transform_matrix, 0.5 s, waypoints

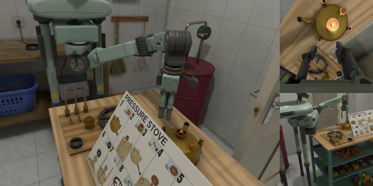R 760 184 173, 1 0 -100, 74 -67 1, 58. Base. Camera 1225 -196 563, -76 43 -49, 46 89 7
matrix: 0.669 0.743 0.009 0.760 0.743 -0.669 0.001 0.184 0.007 0.006 -1.000 0.173; gripper: 0.058
base: 0.000 0.000 0.000

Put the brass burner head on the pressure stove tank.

matrix: 0.323 0.946 -0.001 0.617 0.946 -0.323 -0.004 0.051 -0.004 0.000 -1.000 0.160
